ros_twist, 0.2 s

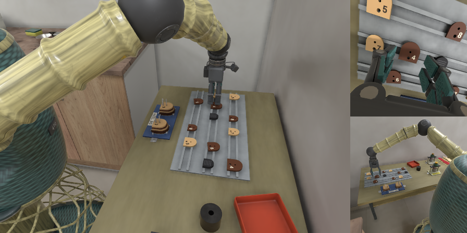R 760 234 57, 1 -1 -100, -29 -96 1, 59. Base. Camera 535 -573 591, 5 79 -61, 99 -10 -4

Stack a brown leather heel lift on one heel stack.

twist: {linear: {x: 0.001, y: -0.001, z: -0.050}, angular: {x: 0.00, y: 0.00, z: 0.00}}
gripper: {position: 0.059}
cmd_vel: {linear: {x: 0.000, y: 0.000}, angular: {z: 0.00}}
